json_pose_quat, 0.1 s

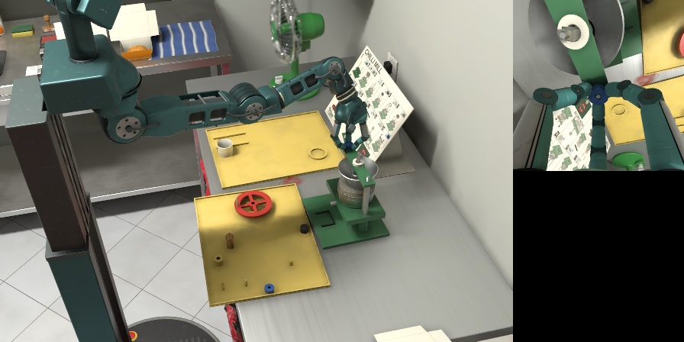R 705 107 235, 0 0 -100, -68 73 0, 21, tips 0 -19 152, 16 9 151, -16 9 152. Base. Camera 188 -1267 1356, 13 75 -64, 98 -20 -4
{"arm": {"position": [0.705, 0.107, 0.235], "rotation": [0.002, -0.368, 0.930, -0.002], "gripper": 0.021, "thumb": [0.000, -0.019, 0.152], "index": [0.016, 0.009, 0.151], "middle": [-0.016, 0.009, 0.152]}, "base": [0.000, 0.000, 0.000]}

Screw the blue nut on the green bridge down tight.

{"arm": {"position": [0.706, 0.108, 0.236], "rotation": [0.002, -0.367, 0.930, -0.002], "gripper": 0.022, "index": [0.017, 0.009, 0.151], "middle": [-0.017, 0.009, 0.151]}}
